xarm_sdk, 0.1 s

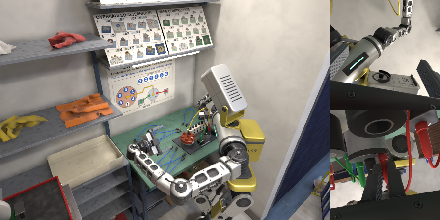R 67 -417 98, -22 83 -52, -97 -25 1, 11. L 388 38 344, -69 -71 -13, 41 -53 74, 110. Base. Camera 342 911 1043, 4 -86 -52, -100 -5 -1
right.set_servo_cartesian([66.9, -417.0, 97.7, 178.5, 58.8, -76.7])
right.set_gripper_position(82)
left.set_servo_cartesian([387.5, 38.5, 344.0, 99.6, 41.1, -37.5])
left.set_gripper_position(850)
base.move(0.0, 0.0, 0.0)

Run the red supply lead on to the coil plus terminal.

right.set_servo_cartesian([66.2, -416.1, 96.0, 178.8, 57.2, -76.4])
right.set_gripper_position(198)
left.set_servo_cartesian([387.7, 37.4, 344.5, 99.7, 41.1, -37.5])
base.move(-0.1, 0.1, 0.0)
